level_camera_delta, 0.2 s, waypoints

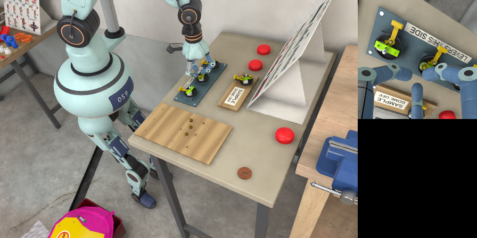R -32 681 872, 0 100 1, 57 -1 82, 18, tips 0 -17 133, 15 9 133, -15 8 133. Base. Camera 744, -11 72 68, 99 16 0

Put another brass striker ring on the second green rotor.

R478489406500552501501t500500500i500500500m501500499
